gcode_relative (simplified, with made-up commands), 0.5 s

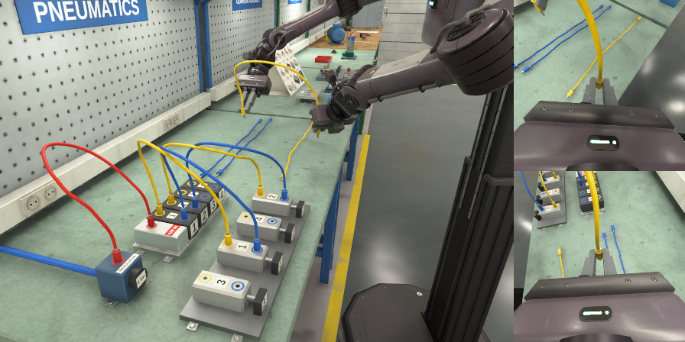R 623 -181 173, 27 72 -64, 92 -38 -4, 12. L 398 -32 163, 25 -75 -62, -95 -32 -1, 12. Base. Camera 530 978 510, 4 -90 -43, -100 -4 0

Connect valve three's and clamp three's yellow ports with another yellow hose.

T1 G91 G1 X-0.2 Y0.7 Z0.4 A0.0 B0.0 C0.0 S0.1
T2 G91 G1 X0.0 Y0.7 Z0.1 A0.0 B0.0 C0.0 S0.0
M100 (base) 59.5 70.5 15.2
